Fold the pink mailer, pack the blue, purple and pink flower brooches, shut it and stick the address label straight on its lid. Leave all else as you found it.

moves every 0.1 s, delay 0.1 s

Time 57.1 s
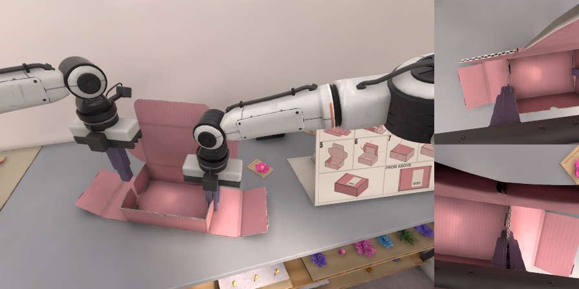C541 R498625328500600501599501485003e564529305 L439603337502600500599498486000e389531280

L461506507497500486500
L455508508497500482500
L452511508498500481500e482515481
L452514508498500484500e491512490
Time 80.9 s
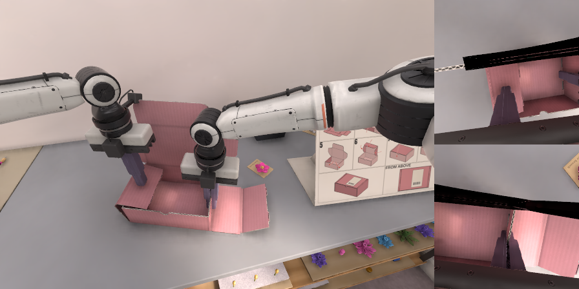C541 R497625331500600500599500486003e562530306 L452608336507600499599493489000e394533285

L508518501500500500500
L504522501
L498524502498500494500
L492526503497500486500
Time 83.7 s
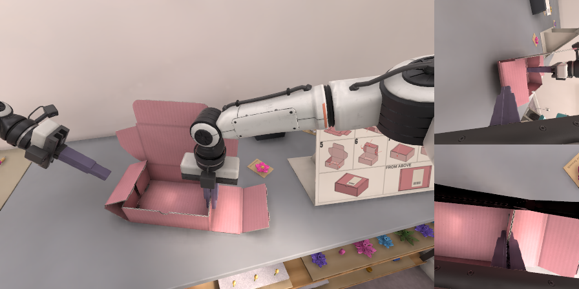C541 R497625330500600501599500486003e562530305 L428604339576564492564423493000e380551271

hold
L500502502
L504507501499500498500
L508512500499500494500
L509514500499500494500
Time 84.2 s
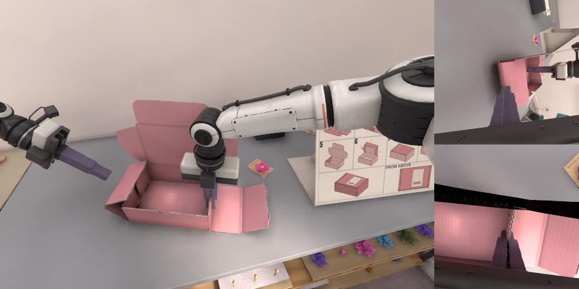C541 R497625330500600501599500486003e562530305 L429605339578562491562422493000e381553271

L508512500499500495500e504506503
L507510500
L507507501500500501500
L508504501501500507500
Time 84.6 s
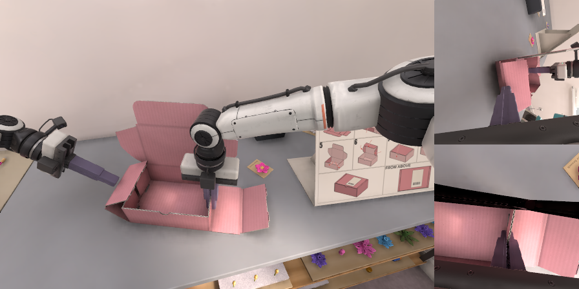C541 R497626330500600501599500486003e562531305 L433610338581558491557418493000e382555272

L509500501501500512500
L510500500501500515500
L509500500501500515500
L510500500501500515500
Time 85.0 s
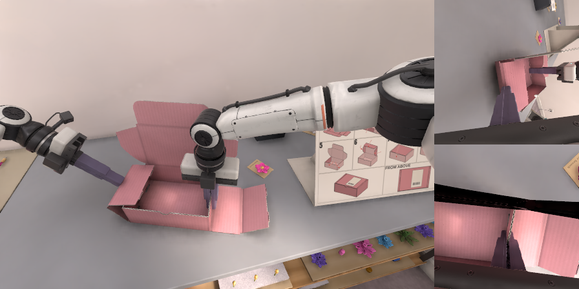C541 R497626331500600501599500486003e562531306 L436609338570571492571430492000e380549270

L510501500501500516500
L510502501501500516500
L510502501501500515500e505484508
L511503500501500515500
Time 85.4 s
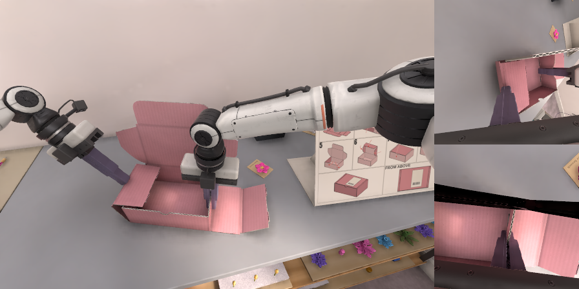C541 R497626331500600501599500486003e562531306 L440607337552585494585448491000e380543272

L510503500501500515500
L510504500501500516500
L510504500501500515500
L506505501501500510500
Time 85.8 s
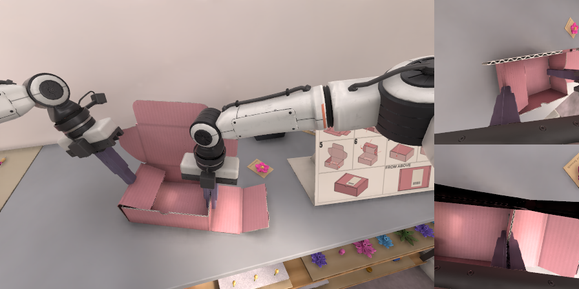C541 R497625331500600501599500486003e562530306 L445606337531595497595469490000e385537277

hold
hold
L505504501499500502500
L509504500500500503500
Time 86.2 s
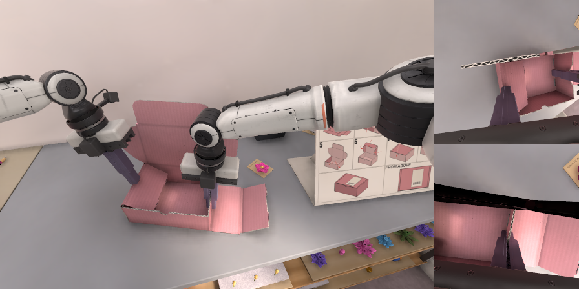C541 R497625331500600501599500486003e562530306 L446606337525597497596475490000e387536279

L512506500500500503500
L511510500500501502500
L513515499500501502500
L515521499499501502500
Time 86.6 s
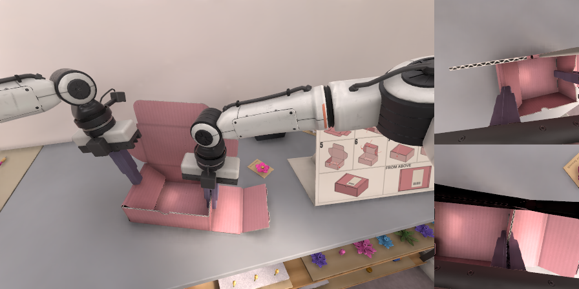C541 R497625331500600501599500486003e562531306 L448607337517599499598483490000e389535281

L518529498499501503500
L519536498500501504500
R500503503 L499503503499500500510 B500500500
L500502504498500497505
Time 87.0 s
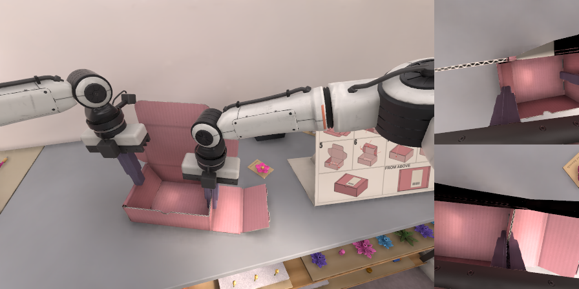C541 R497626331500600501599500486003e562531306 L448608338507600500599493490000e392534284

L499502503499500497500
L497506503
R498503500 L498507500
hold
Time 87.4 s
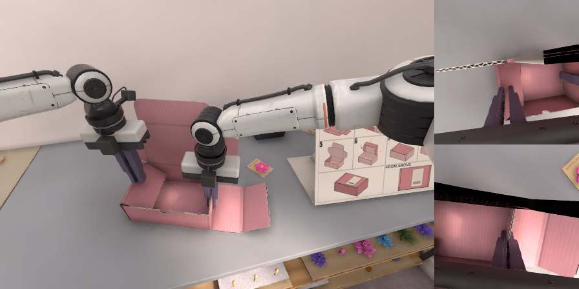C541 R497625331500600500599500486003e562530305 L448607337510600499599490490000e392534282

hold
hold
R497510500 L499506499500501500500
R497516500 L500506498
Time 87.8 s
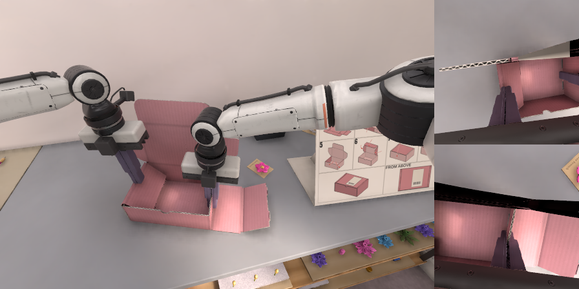C541 R497625331500600500599500486003e562531305 L448607337510599500599490490000e391534282

R498517500 L503506498499501500500
R498517500 L505507498
L506509498498500499500
L507511498498500498500
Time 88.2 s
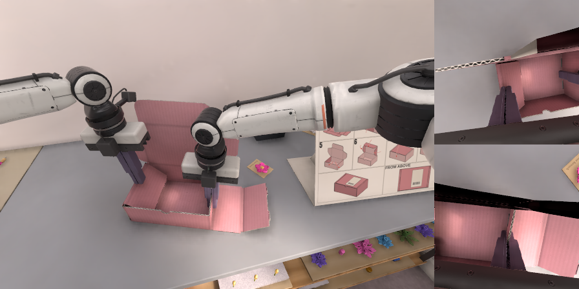C541 R497625331500600500599500487003e562531306 L449607338509600501599491488001e392534283

L508514498498501497500
R498517500 L509517498498501496500
L510517498
R498517500
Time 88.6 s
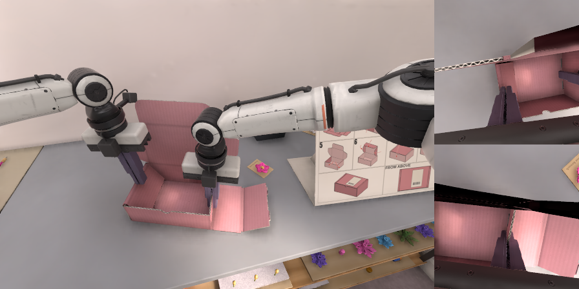C541 R498625332500600500599500487003e562531306 L450608338510599501599490488002e392535284

hold
hold
L510511498
L511508498
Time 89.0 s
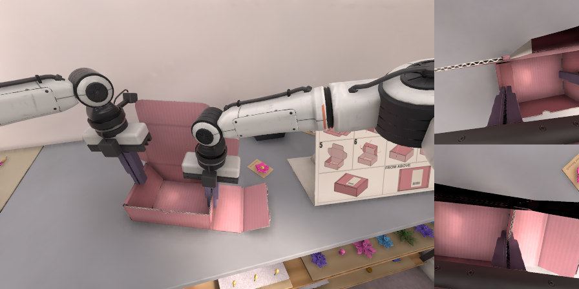C541 R497625332500600500599500487003e562531306 L449608338510600501599490488002e392535284

R499517500 L511508498
R498517500 L503508501
L498505502
R498517500 L497509502
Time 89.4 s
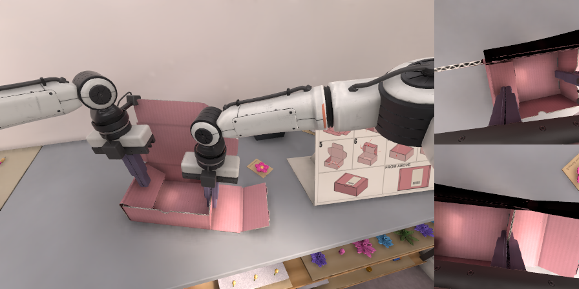C541 R497625331500600500599500487003e562531306 L452609337513599499598487488000e392536284

hold
L498506501
hold
hold
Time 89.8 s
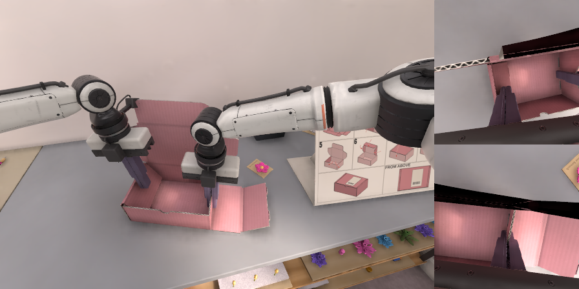C541 R497625331500600500599500487003e562531306 L452611337513599499598487488000e392537283

R498517500 L500511502499499502500
L502518502499499503500
L502518503500500503500
L500515502500500504500e508500506
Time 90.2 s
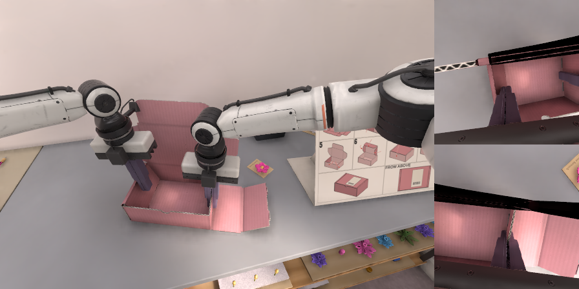C541 R497625331500600500599500487003e562531306 L453615337511599499599489489000e394538285

L497510502500500505500
L493504503500500506500
L490501504501500506500
L488500504501500506500
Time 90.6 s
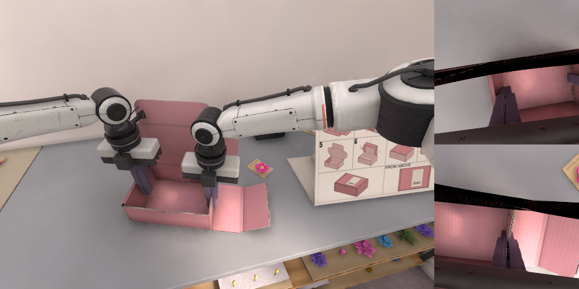C541 R497625331500600500599500486003e562531306 L451618337502600499599498488000e396537287

L490499503
L492500503500499503500
hold
hold
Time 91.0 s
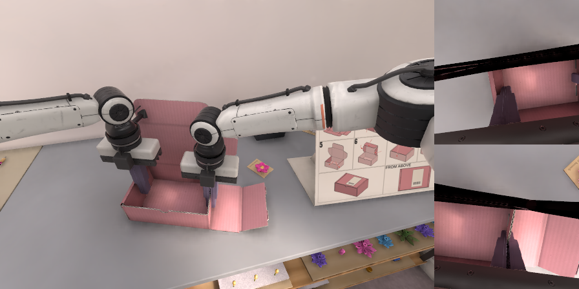C541 R496625332500600500599500486003e561531306 L450617337499600500599501489000e397536287

L498503502500500502500
R502518499 L501506502500500504500
L502509501500500505500
R502519499 L502514501500500505500
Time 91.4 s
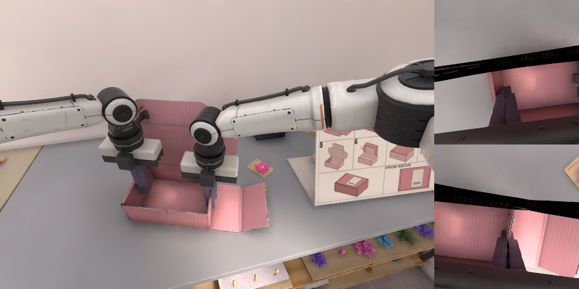C541 R496625332500600500599500486003e561531306 L451619337495600500599505489000e399537289

R503519498 L503515502500500504500
R503520498 L502514502500500504500
R504520498 L498509502500500503500
R505520498 L495503502
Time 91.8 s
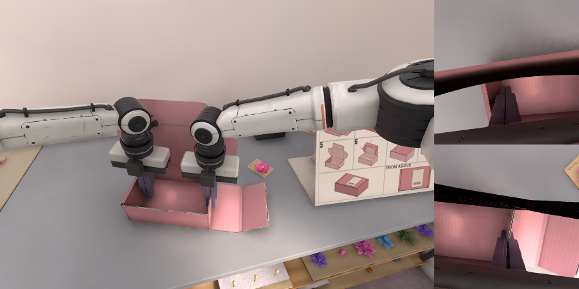C541 R497625332500600500599500486003e562531306 L452624337490599501599510488000e403539291

R506520498 L492500502
L489500502
R507520498 L487500503
L488500503
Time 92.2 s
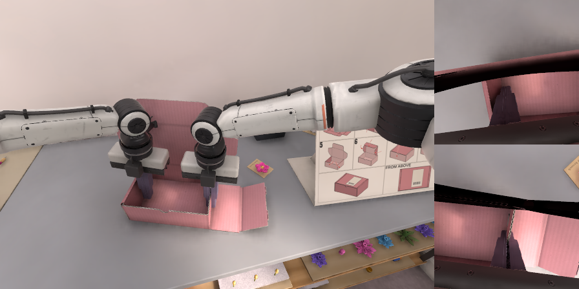C541 R496625332499600501599501486003e562531306 L450623337490600501599510488000e401538289

L490500503
hold
hold
R504520498 L495502502
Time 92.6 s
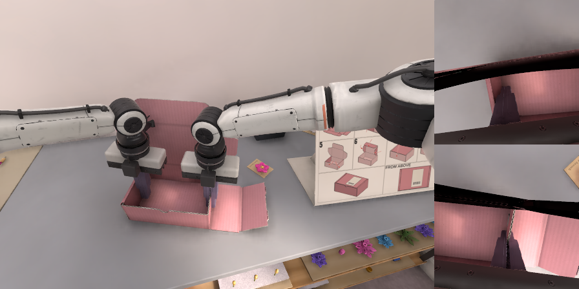C541 R496625332499600501599501486003e562531306 L449623337490600501599510488000e400538289

R500520498 L498502502
L499494502500499500500e499493499
L499486502500500498500
L498486502499500495500
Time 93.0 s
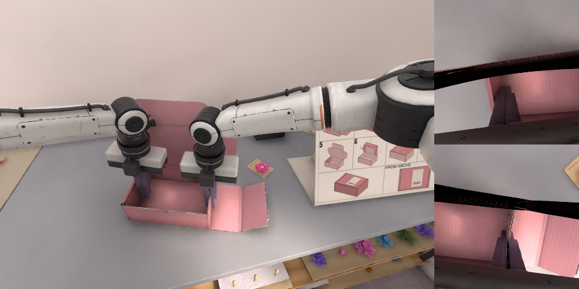C541 R496625332500600500599500486003e561531306 L449621337491600501599509488000e400537289

L497490502499500492500
R503520498 L494496503
R506520498 L490501503
L490506504499499500500
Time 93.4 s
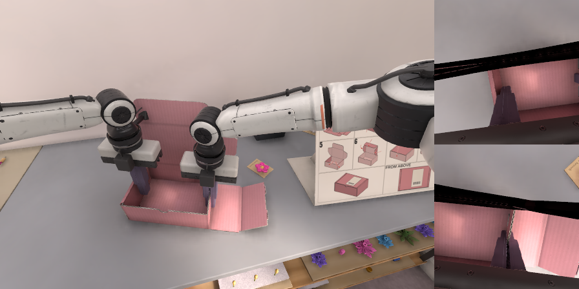C541 R496625332499600500599501487003e562531306 L450618337499600500599502488000e397537287

L490510504
L490514504
L490518503
L488516503
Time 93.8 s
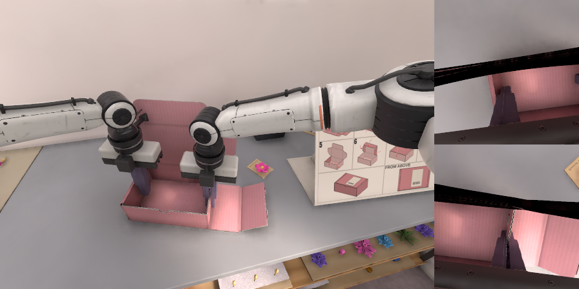C541 R496625332500600500599501487003e561532306 L450621338498600500599502489000e397538288

L488512502
hold
hold
R505520498 L494508501499500502500
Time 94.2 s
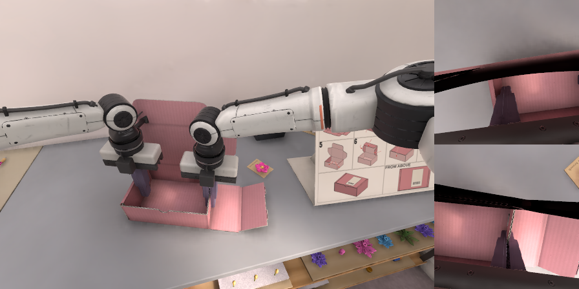C541 R496625332500600500599501487003e561532306 L449621338498600500599502488000e397538288

R504520498 L498507501500499504500
R503520498 L499508501500499506500
R502520498 L498507501500500506500
R504520498 L495505501
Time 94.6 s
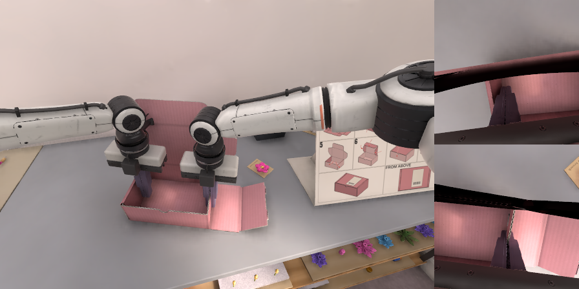C541 R496625332500600500599500486003e561532306 L450622338491600501599509489000e401538290

R506520498 L491503502
R508520498e502505501 L488502502
R510520498 L486501502
hold
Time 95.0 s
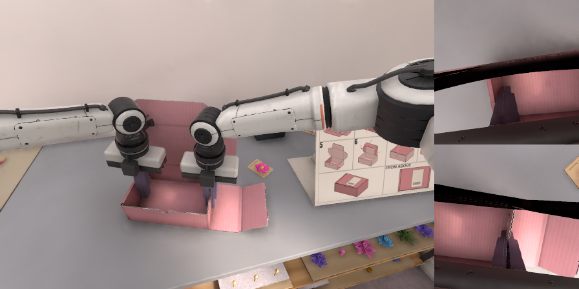C541 R496626332499600501599501487003e562531305 L449623338492600501599509488000e400538289

L488503502
L488506502
L489510502
L489513502
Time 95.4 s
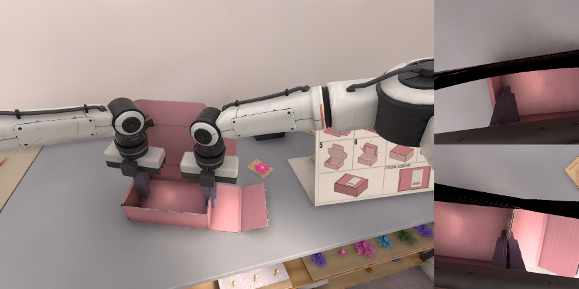C541 R496626332499600500599501486003e561531306 L449623338491600501599509488000e400539289

L489516502
L488515502
L488512502499499501500
L488509502
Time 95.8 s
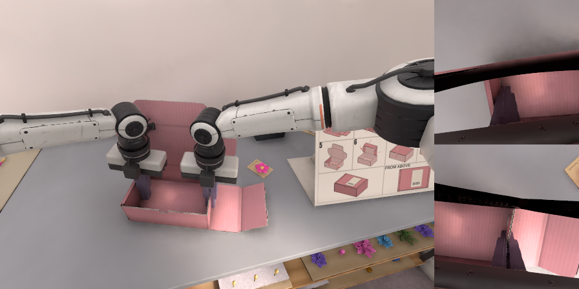C541 R496626332499600501599501486003e561531306 L449625338490599501599510488000e401540290

hold
L489509502
L489511502
L489514502
L489517502
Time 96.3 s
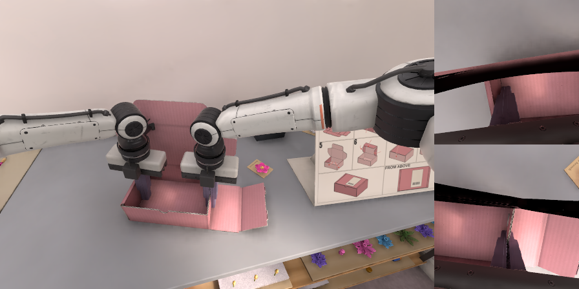C541 R496626332499600501599501486003e561531306 L449626338491600501599510488000e400540290

L489519502e497504498
L489520502
hold
hold
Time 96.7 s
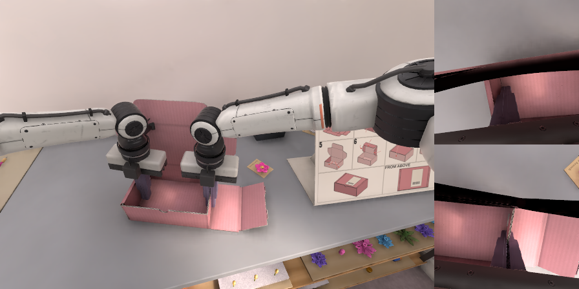C541 R496625332499600501599501486003e561531306 L449625338491600501599510488000e401539290

R508520498 L492515502
R504519498 L494511501
R502519498 L496507501
R499518499 L499502501
L500497501499499497500
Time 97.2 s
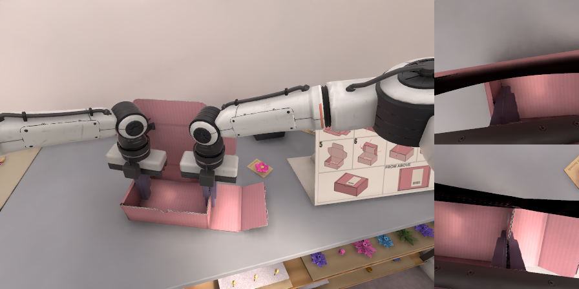C541 R496625332500600500599500486003e561531306 L448625338489599501599511488000e401539290

R499518499 L502491501499500494500
L500484501499500493500
L499480502499500493500
L498487502
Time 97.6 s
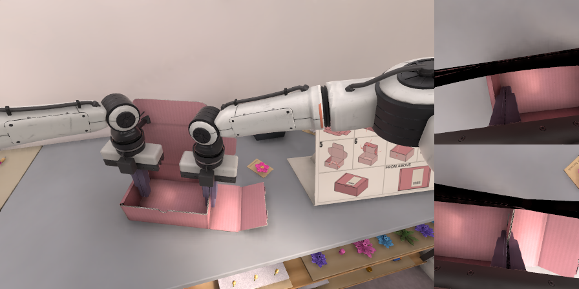C541 R496625332500600500599500486003e561531306 L450619337498600500599502489000e397537287

hold
hold
L500501502
hold
hold
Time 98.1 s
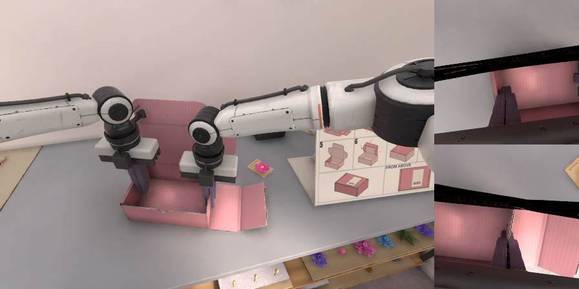C541 R496625332500600500599500486003e561531306 L449617338499600500599501488000e396537287

L499502502500500499500
L497504502
L497509502
L498514502
L497518502
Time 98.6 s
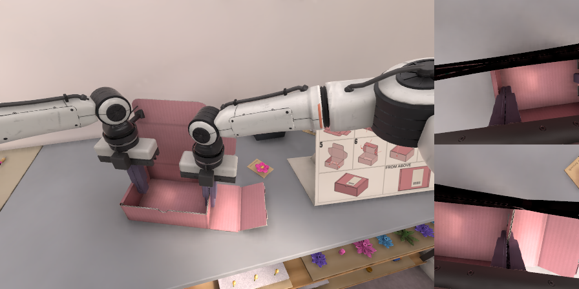C541 R496625332500600500599500486003e560531306 L448618338500600500599500488000e396538287

L497522502e500506500
L496523501e500506500
L496523501498500499500
hold
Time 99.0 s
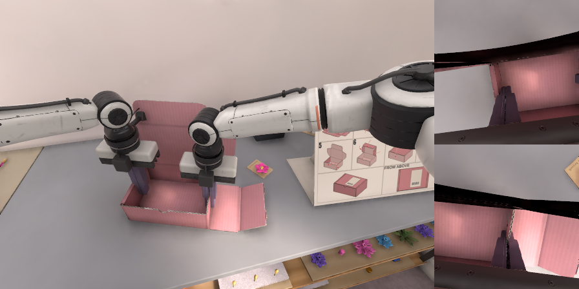C541 R495626333500600500599500486003e560532307 L448619339500600502599501488000e395538287

L497522501
R500518498499500500511 L497521501
R500515498 L499514501
R500512498 L501506501
R500508498 L504502500
R501501499 L507500500
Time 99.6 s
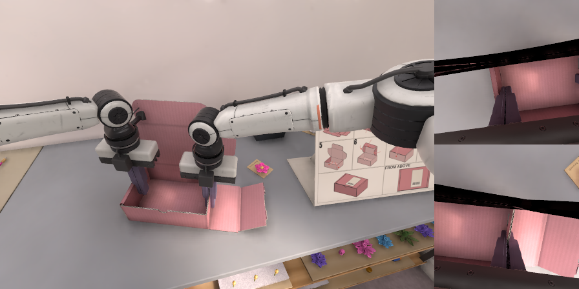C541 R495625332499600500599501486013e561531305 L449618338499600500599501489000e396537286

R504487499499499500500 L508498500
R504469501500498500500 L508496500
R506456501e509475496 L506494500
R507455499500499500500e510475495 L505496499
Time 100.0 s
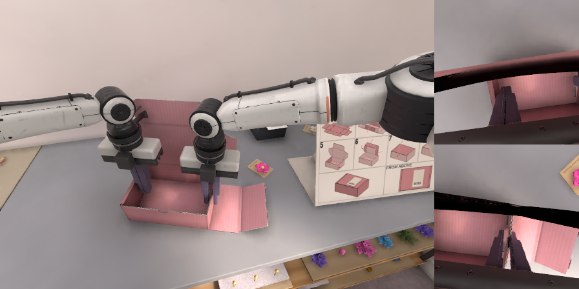C541 R497616331500600500599500488014e564525304 L452617337500600500599500488000e397537287

R504472500e506484496 L503498499
R501492500
hold
hold
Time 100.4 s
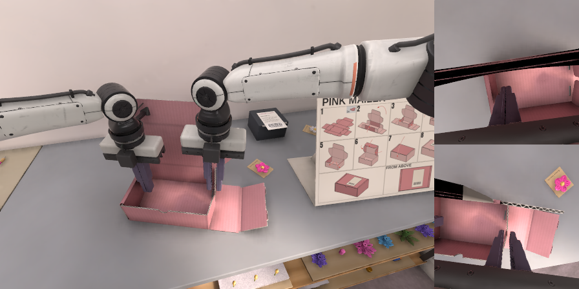C541 R499606331500600500599500488014e566520303 L453616337501600500599499488000e398536287

hold
hold
L500501499
R499501500
L500500499
